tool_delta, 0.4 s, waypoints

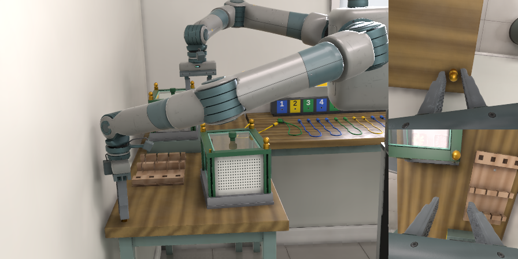R 3 350 1662, 0 100 0, -100 0 1, 60. L -231 559 1250, -1 100 -1, 24 0 -97, 31. Base. Camera 586, -1 25 97, 100 5 0

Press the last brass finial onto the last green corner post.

R500500500500500500501 L500500512501500499500 B501500500
